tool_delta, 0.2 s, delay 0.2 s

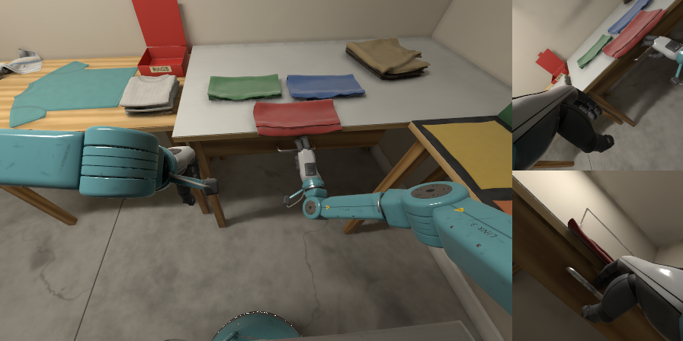R 146 527 501, -8 40 91, -4 -91 40, 45, tips 15 17 125, 21 77 125, 4 77 125. L -135 365 238, 0 100 -3, 9 -3 -100, 44, tips 15 -17 124, 21 -76 125, 4 -77 125. Base. Head -5 52. Camera 1288, 0 79 61, 100 0 0

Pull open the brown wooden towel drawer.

R500500500500500500487t500508500i500493500m500493500 L500500500500500500499t500500500m499500500 B500500500
